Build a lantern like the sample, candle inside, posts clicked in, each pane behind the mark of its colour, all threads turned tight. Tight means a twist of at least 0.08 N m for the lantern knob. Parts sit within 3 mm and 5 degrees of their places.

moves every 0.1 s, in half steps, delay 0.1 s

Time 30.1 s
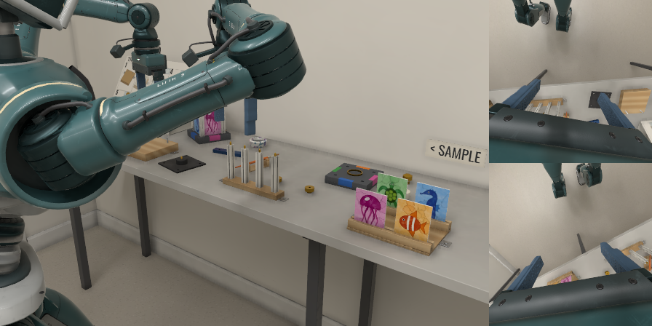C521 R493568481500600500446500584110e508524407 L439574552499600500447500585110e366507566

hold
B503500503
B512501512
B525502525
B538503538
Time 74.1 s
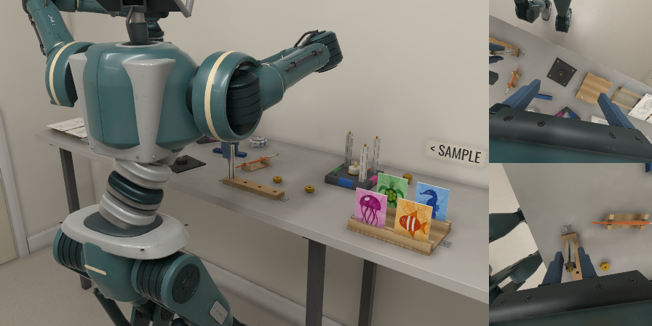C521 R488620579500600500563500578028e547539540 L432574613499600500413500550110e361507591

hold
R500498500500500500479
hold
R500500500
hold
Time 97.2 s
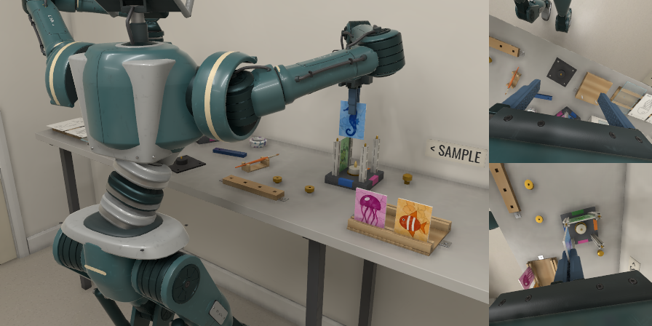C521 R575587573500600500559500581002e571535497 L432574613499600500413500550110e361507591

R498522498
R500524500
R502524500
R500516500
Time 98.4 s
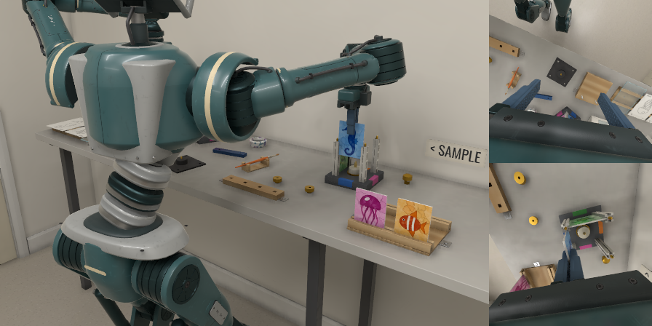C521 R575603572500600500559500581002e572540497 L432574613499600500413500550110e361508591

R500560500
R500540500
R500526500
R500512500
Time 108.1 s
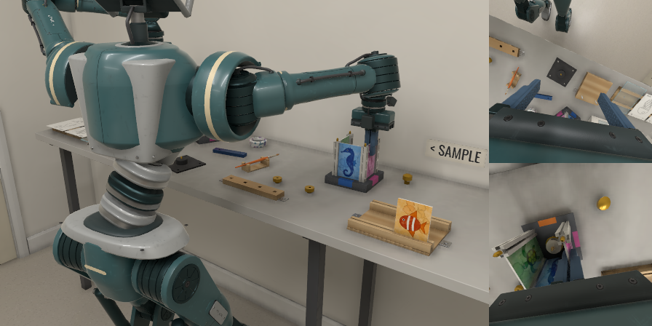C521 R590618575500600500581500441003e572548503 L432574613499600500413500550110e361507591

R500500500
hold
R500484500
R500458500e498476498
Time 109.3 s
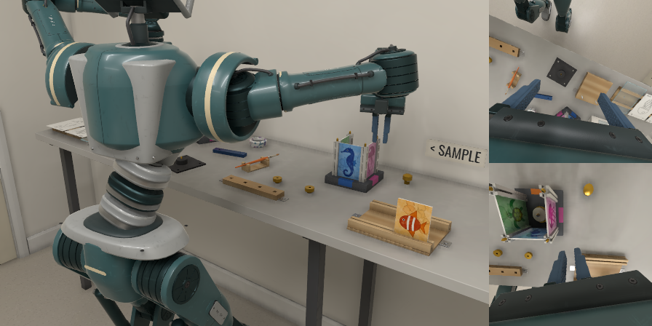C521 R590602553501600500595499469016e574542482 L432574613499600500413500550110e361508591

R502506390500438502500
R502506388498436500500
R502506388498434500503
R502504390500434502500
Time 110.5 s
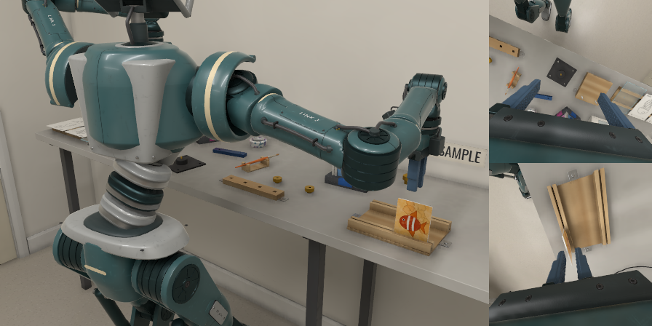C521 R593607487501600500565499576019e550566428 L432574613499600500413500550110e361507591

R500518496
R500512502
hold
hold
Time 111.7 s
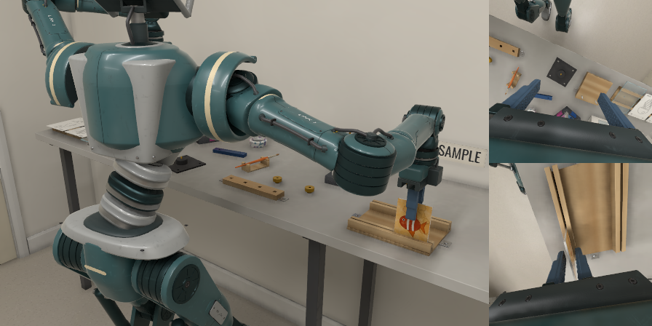C521 R592622485501600500563500578019e547568425 L432574613499600500413500550110e361507591

R500500500500500500481
hold
hold
hold
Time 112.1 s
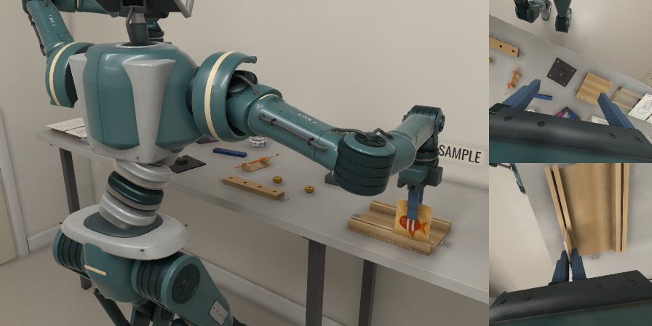C521 R592622485501600500563500577003e547568425 L432574613499600500413500550110e361507591

hold
hold
R500480500
R500456502
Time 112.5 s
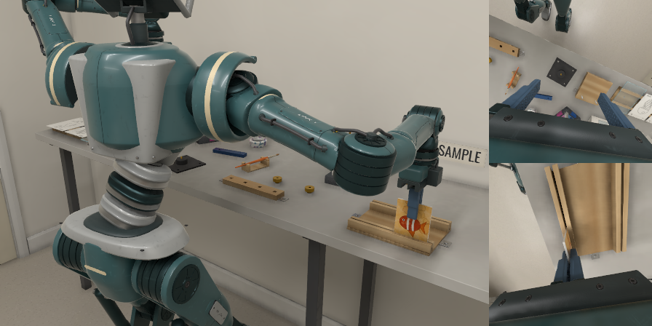C521 R592622485500600500563500577002e547568425 L432574613499600500413500550110e361507591

R501434508e507502507
R500424520
R499430550
R498444580
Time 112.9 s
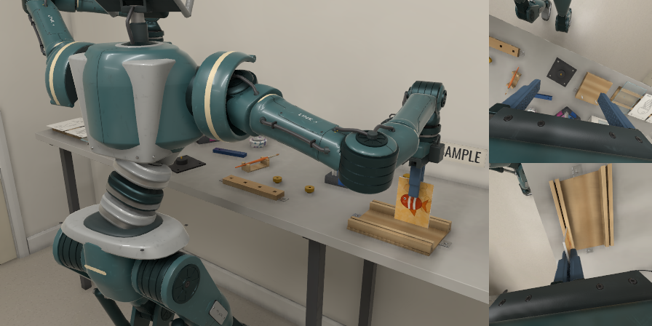C521 R592608488501600500563499577002e549567427 L432574613499600500413500550110e361507591

R498456598500498500500
R497464602
R497466604
R497466604
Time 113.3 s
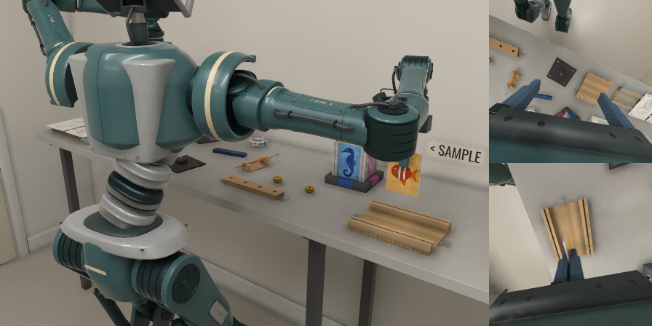C521 R591599508500600500562500578002e561559439 L432574613499600500413500550110e361507591

R495466606502498500500
R495468604
R497468606500498498500e529450592
R497466606500498498500
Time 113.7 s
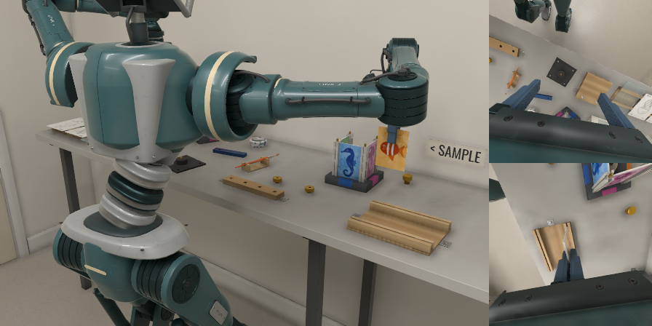C521 R590592531500600500562500579002e570549456 L432574613499600500413500550110e361507591

R497466604
R497468604502498500500
R497468606506498499500
R497466606508498497500
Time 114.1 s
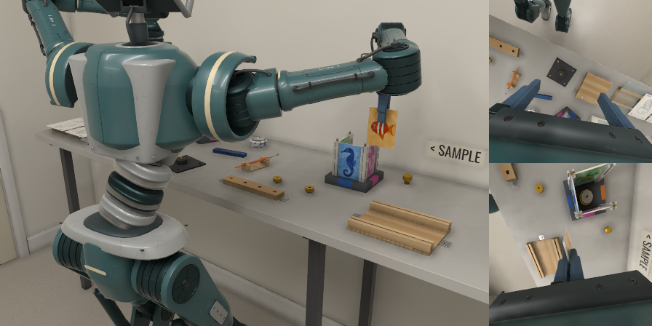C521 R589585553500600501560500580002e573540477 L432574613499600500413500550110e361507591

R497468606508498497500
R497468606508498499500e482472597
R497476608
R497486602502500496500
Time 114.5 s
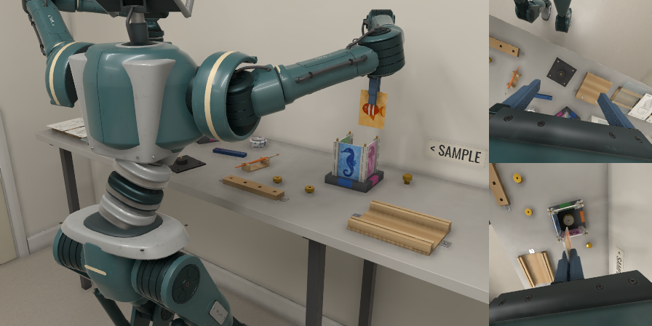C521 R588578579501600506559495580002e569533503 L432574613499600500413500550110e361507591

R496512578496500498500
R497532550494500499500
R500538520494500501500
R502532504494500501500
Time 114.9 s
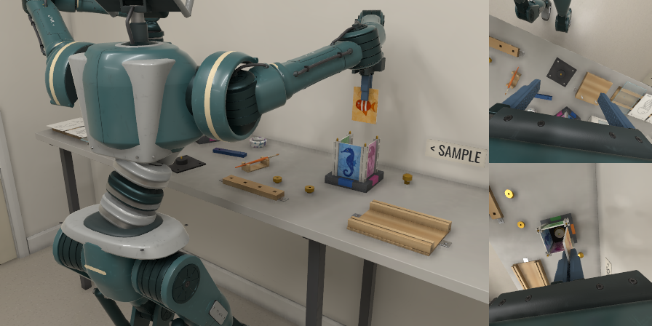C521 R587582590501600503559497580002e564534516 L432574613499600500413500550110e361507591

R502522498
R500514498
R500508498
hold
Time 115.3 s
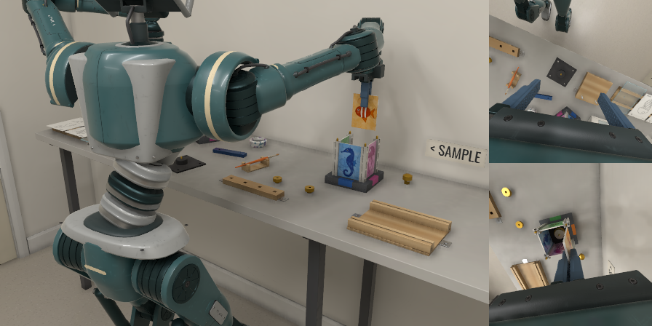C521 R587586590500600501559499580002e564536519 L432574613499600500413500550110e361507591

R500502500
hold
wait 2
R500504498
R498510498
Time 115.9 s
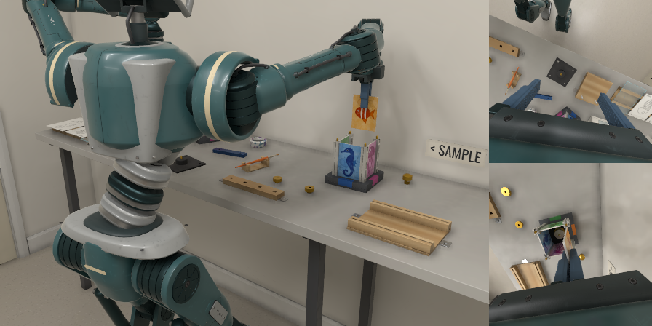C521 R587587590500600501559499580002e564537518 L432574613499600500413500550110e361507591

R500518498
R500522500
R500524500
R500524500
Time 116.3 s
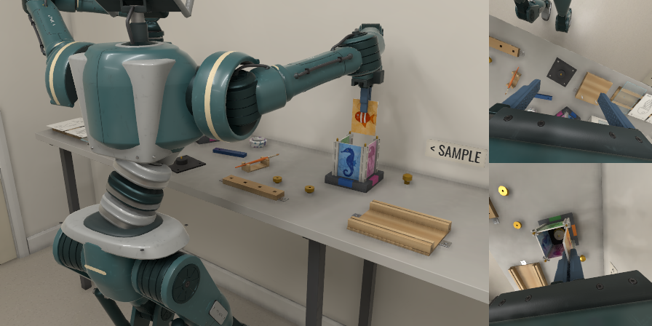C521 R587591590500600501559499580002e565539518 L432574613499600500413500550110e361507591

hold
R500506500
hold
hold
R500528500
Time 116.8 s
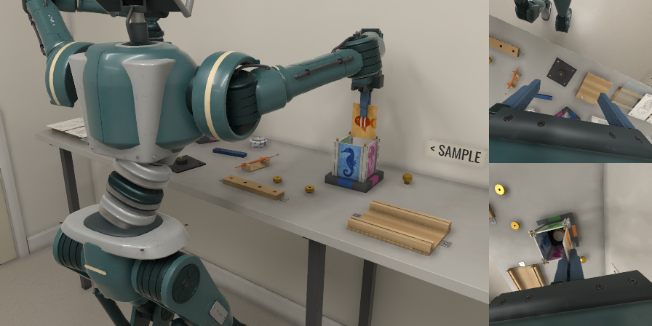C521 R587593590501600501559499580002e565540518 L432574613499600500413500550110e361507591

R500558500
R500580500
R500582500
R498576500
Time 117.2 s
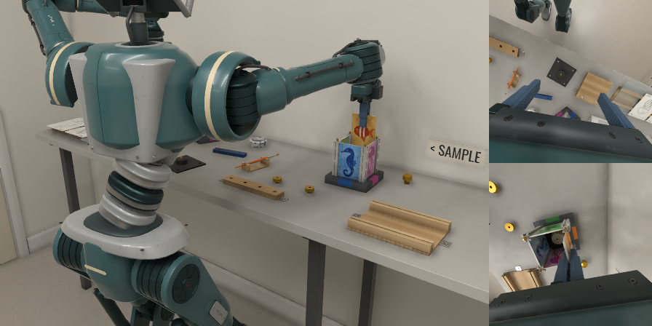C521 R587603590500600501560499580002e566544517 L432574613499600500413500550110e361507591

R498562500
R498542500
R498526500
R498512500
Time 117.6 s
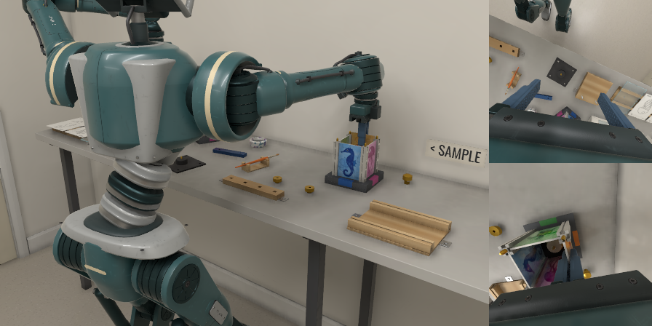C521 R587616590500600501560499580002e566550518 L432574613499600500413500550110e361507591

hold
hold
R498500500498498500511
hold
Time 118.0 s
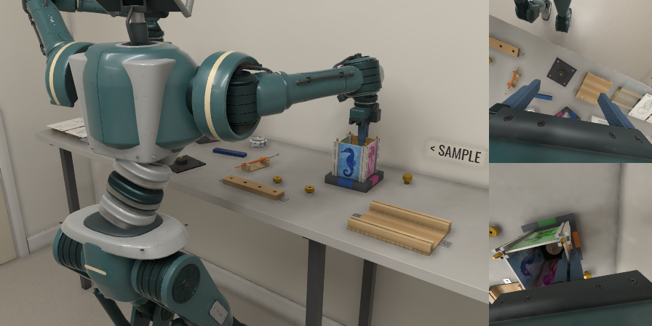C521 R587618590500600501559499580002e566551518 L432574613499600500413500550110e361507591

R498500502500500500500
hold
R502494500
R500478500
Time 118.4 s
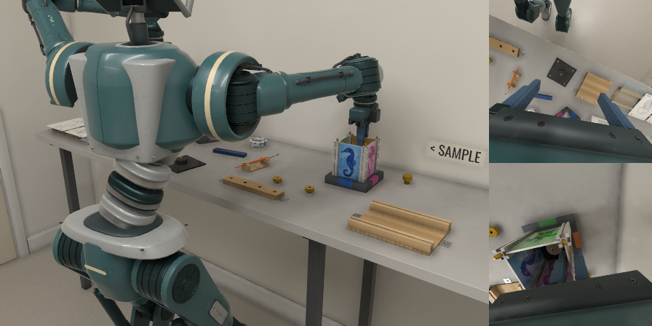C521 R587618590500600500559499581013e566551519 L432574613499600500413500550110e361507591

R500458500
R500438500
R500430500e496460496
R500438500e496466500
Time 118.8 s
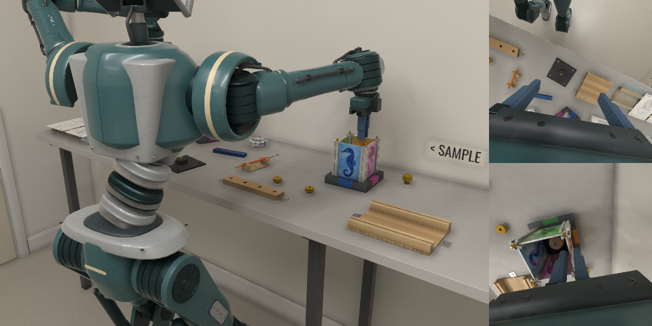C521 R587608590500600501559499581013e566547518 L432574613499600500413500550110e361507591

R500454500
R500476500
hold
hold
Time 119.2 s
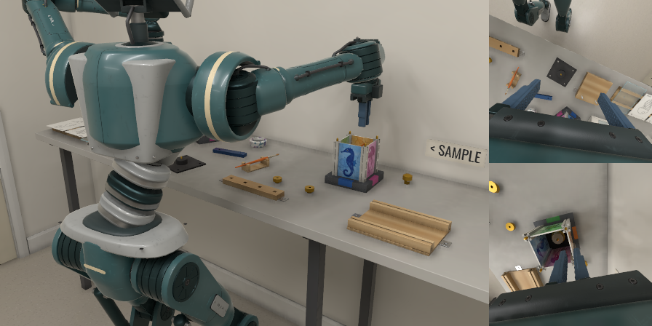C521 R587600590500600500559499581013e566542518 L432574613499600500413500550110e361507591

hold
B499500504
B499500516
B500500533
B500500550
B500501561
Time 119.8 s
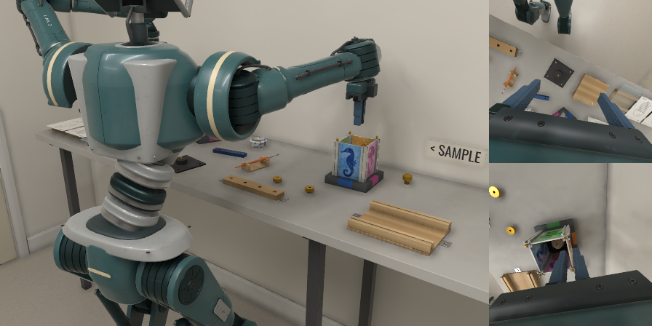C521 R583600596500600501555499583013e565542523 L427574612499600500411500546110e357507587

B500501567
B500500567
B500500563
B500500552
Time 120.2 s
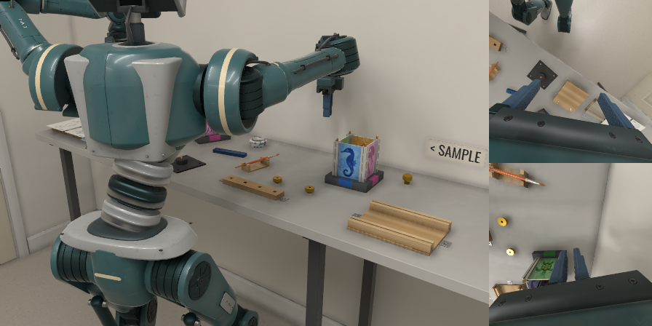C521 R562600621500600500539500592013e558542546 L406574607500600499404500529110e342507570

B500500537
B500500520
hold
hold
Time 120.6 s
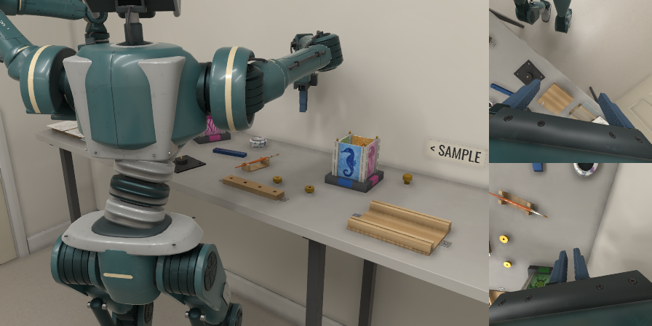C521 R547600635501600500528500596013e552542560 L393574602500600499401500517110e335507557

hold
hold
hold
R470506497500504500500 L481500504
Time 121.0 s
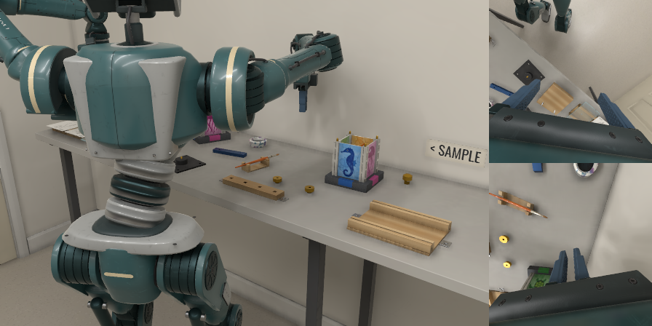C521 R547600635500600501528499596013e552542559 L393574603500600499402500517110e335507558

R441514492500506500510 L463500506
R413518489500510500500 L445500510
R401520488500514500513 L436500511
R393522487500516500500 L445500510
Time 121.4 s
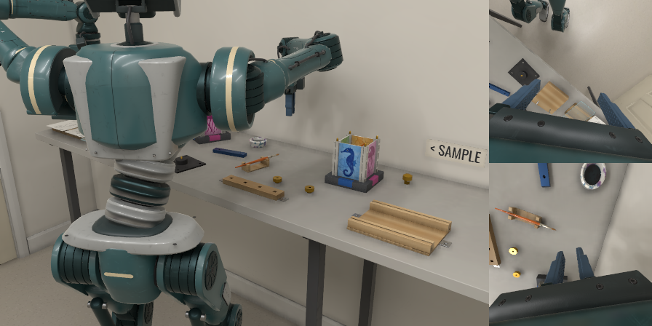C521 R534603633501600501533499594027e552542559 L385574604500600499401500517110e331511555

R393524487500518500508 L461500508
R393524487500518500500 L479500504
R393524487500520500508e465496526
R393522487500520502500
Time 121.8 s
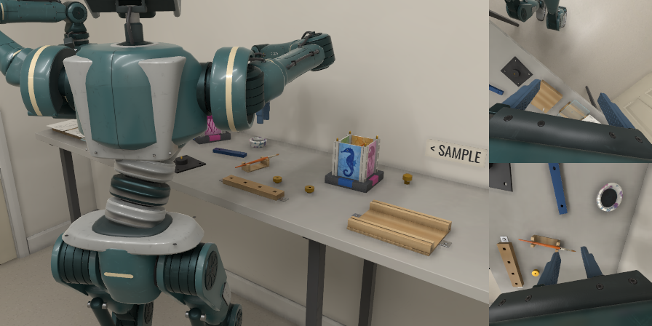C521 R511608630501600500545499589043e547542563 L378574605500600499402500517110e326515552

R393522487500522502508
R393524487500522500500
R393524487502522500500
R395522487502520500500
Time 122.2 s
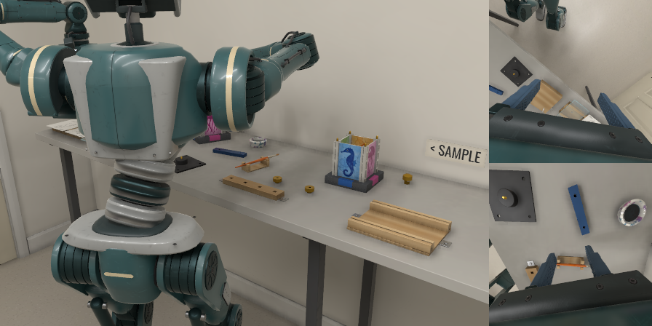C521 R488613626501600500558499581055e538543570 L378574605500600499402500517110e326515552

R393522487500520500500
R393522487500518500500
R393524487500518500500e425506524
R395528487502516502500
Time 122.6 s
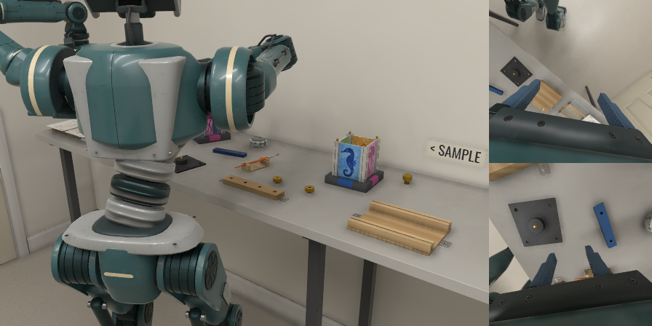C521 R466618623501600500569499572055e524545576 L378574605500600499402500517110e326515552

R401534488502514502500
R423542490500508500500
R448546493500504500500
R476540497
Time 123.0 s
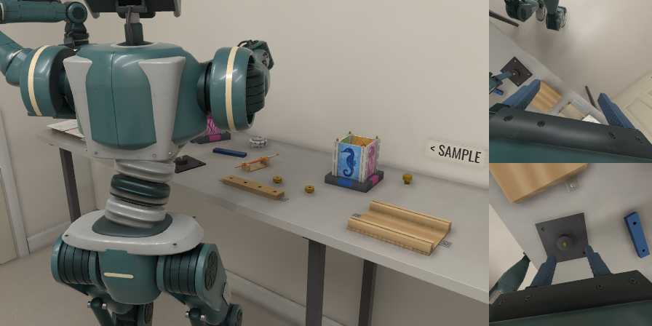C521 R447626620501600500575499566055e508549580 L378574605500600499402500517110e326515552

R494526499
R500514500
R500506500
R500504500
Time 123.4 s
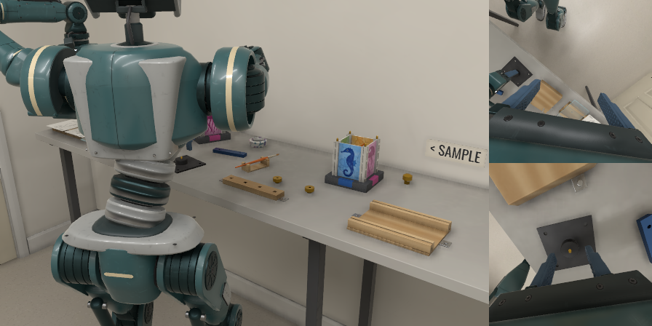C521 R445631620500600500575500566055e505552581 L378574605500600499402500517110e326515552

hold
hold
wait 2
R502498500500502500500
R502498502
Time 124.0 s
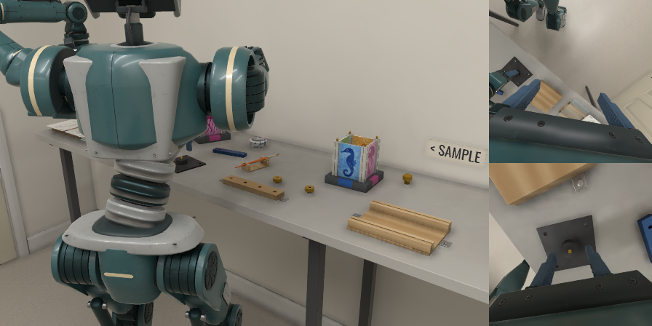C521 R445631620500600500575500566055e505553581 L378574605500600499402500517110e326515552

hold
hold
hold
R500518496
R499536494
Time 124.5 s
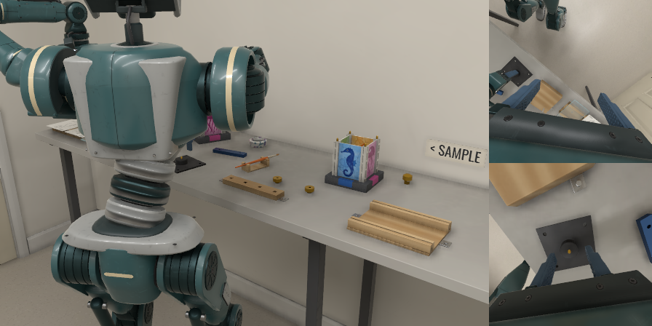C521 R445631620500600500576500565055e505553581 L378574605500600499402500517110e326515552

R498542496
R500532500
R500520500
hold
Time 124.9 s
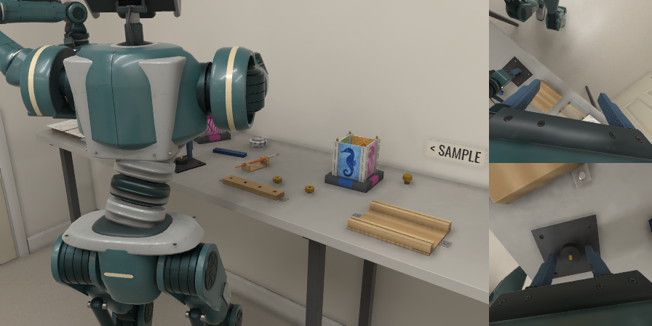C521 R445638620500600500576500565055e504557581 L378574605500600499402500517110e326515552

hold
R500500500500500500474
hold
hold
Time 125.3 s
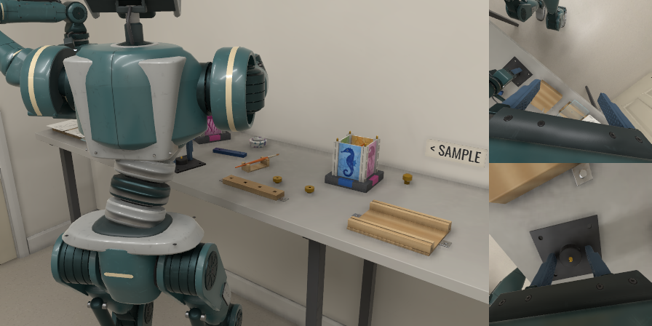C521 R445639620500600500576500565053e504557581 L378574605500600499402500517110e326515552

hold
hold
hold
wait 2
R504472498
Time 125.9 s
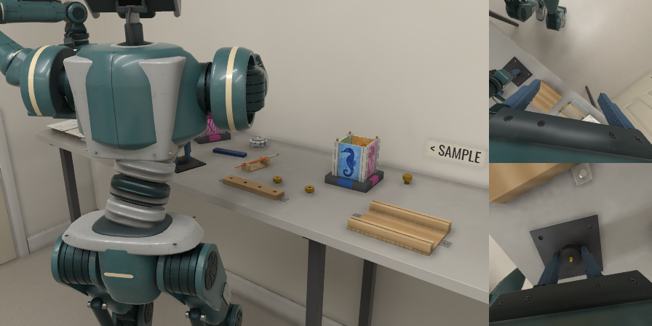C521 R445639620501600500576500565038e504557581 L378574605500600499402500517110e326515552

R515446496
R541428488500498500500
R569430479
R589438473500498500500
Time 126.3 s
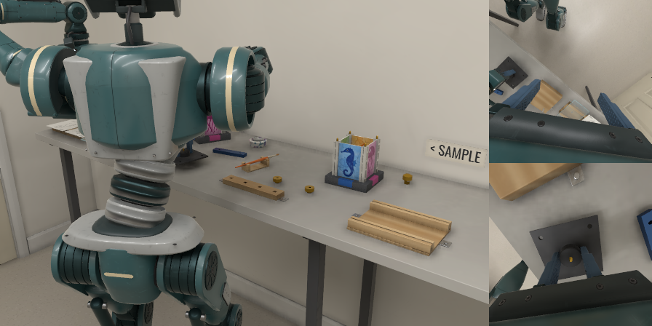C521 R449630618501600500576499566038e509551580 L378574605500600499402500517110e326515552

R598450470498496500500
R604462467498496500500
R606468467498496500500e596468452
R608474467498494500500
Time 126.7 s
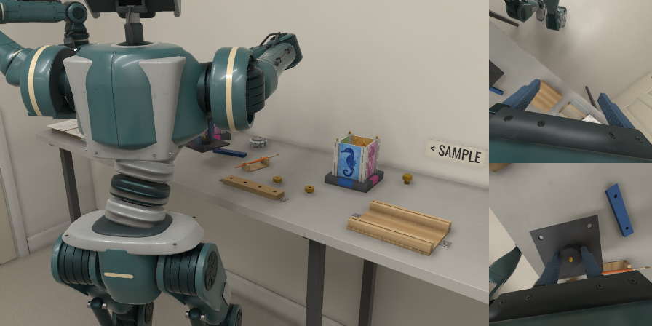C521 R469619613500600501574499567038e530543574 L378574605500600499402500517110e326515552

R606474467498494500500
R608476467498494500500
R608476467
R606476467500494500500
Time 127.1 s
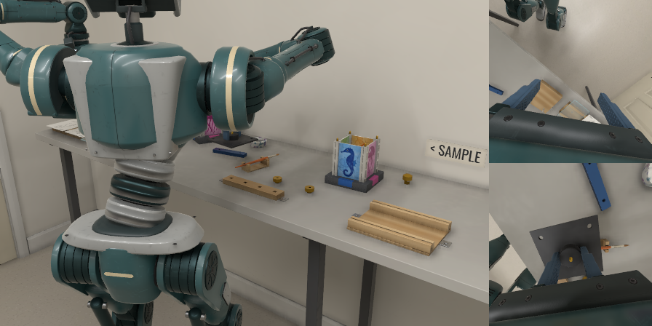C521 R491613606500600500571500570038e549539561 L378574605500600499402500517110e326515552

R606476467500494498500e565494420
R606476467500494498500e557496420
R606474467498494500500e553500415
R606476467498494500500
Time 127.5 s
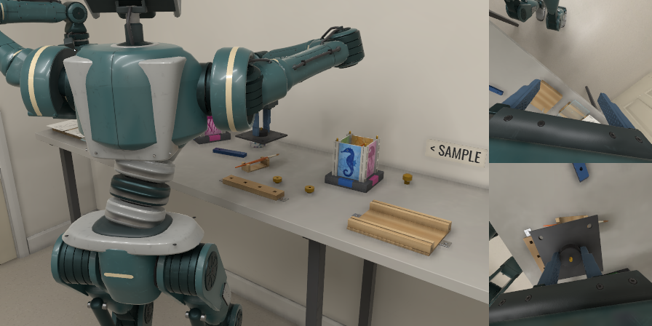C521 R514608599501600501568499573038e563538544 L378574605500600499402500517110e326516552

R606476467498494500500 L500500500
R606476467500494500500
R604474467500494500500
R606474467
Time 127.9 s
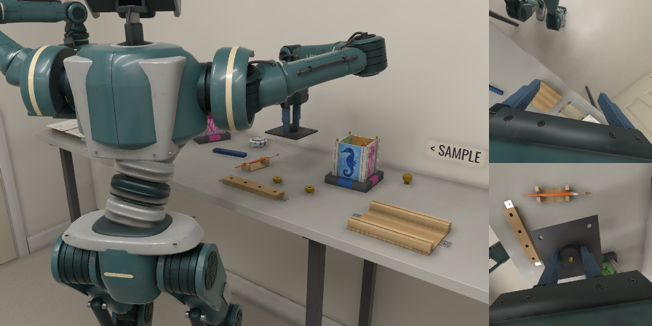C521 R537603593500600500565500576038e572541527 L378574605500600499402500517110e326515552

R606476469500496500500
R606476469500494500500
R606476467
R606478467498496498500
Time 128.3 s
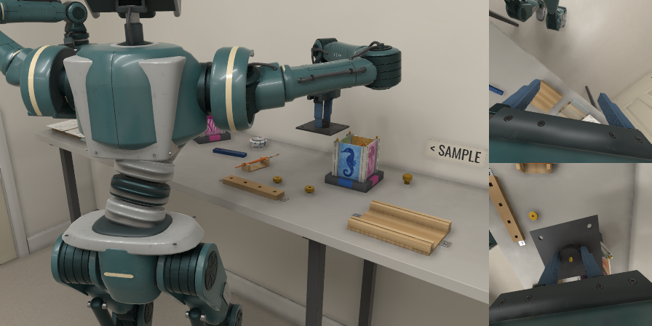C521 R559598586500600501562500579038e576545512 L378574605500600499402500517110e326515552

R602484469498496498500
R585502475500496500500
R567522479
R537532488
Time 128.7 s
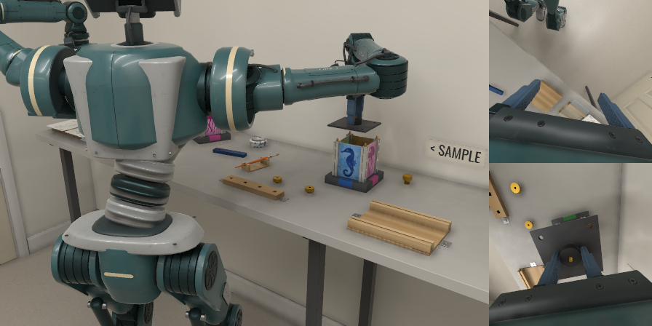C521 R582596579500600500559500580038e577549504 L378574605500600499402500517110e326515552

R513532495
R500522502500500498500
R498514502
R498508502
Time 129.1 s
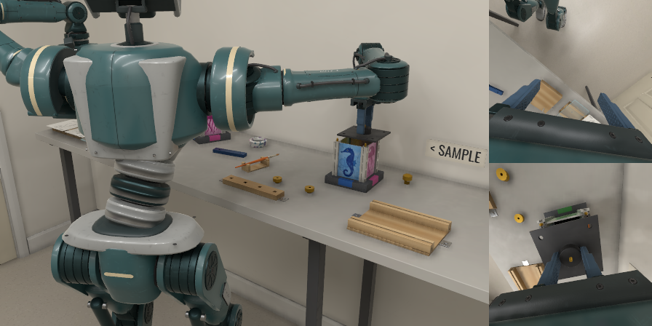C521 R585601578500600500559500581038e577550503 L378574605500600499402500517110e326515552

hold
hold
R500500500
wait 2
R491496507e497490506
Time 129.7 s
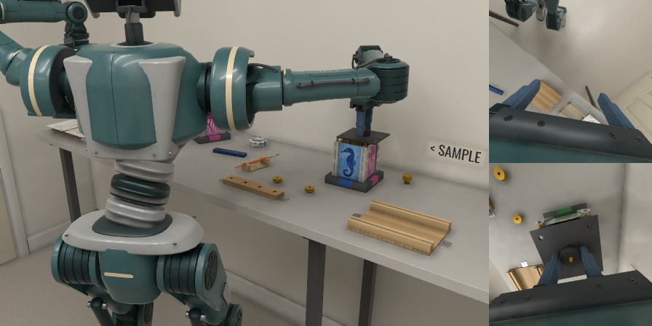C521 R585603579501600500559499581038e577550503 L378574605500600499402500517110e326515552

R480494514
R480496514
R487502509
R493506505
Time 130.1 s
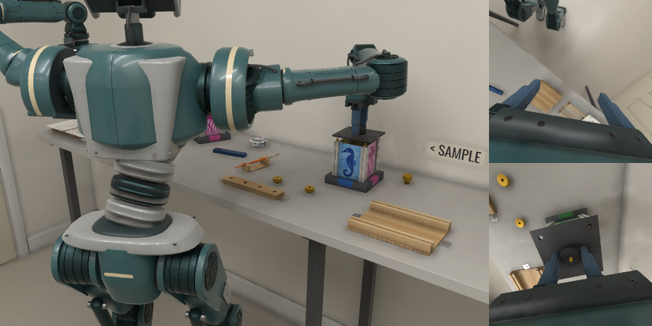C521 R582602581501600500559499580038e577548505 L378574605500600499402500517110e326515552

R498506502
R500510500
R500514498
R500516498
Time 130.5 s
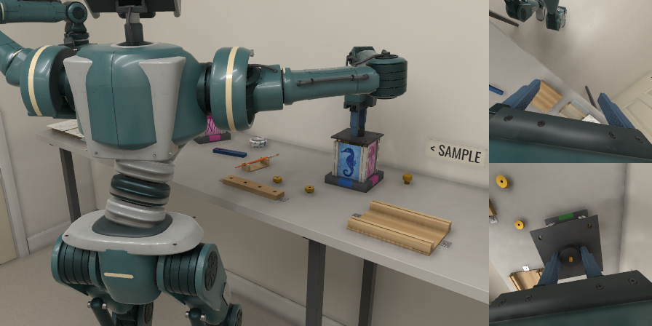C521 R581604581500600500559499581038e577548506 L378574605500600499402500517110e326515552

R500514500
R500508500
hold
hold
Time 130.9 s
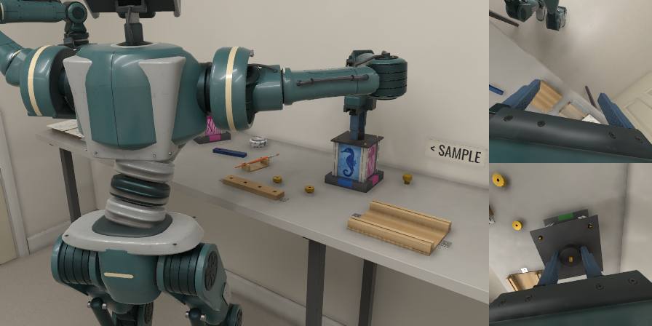C521 R581606581501600501559499580038e577549506 L378574605500600499402500517110e326515552

R500504500498502502512
R500498500
R500476500
R502452498
R519450496
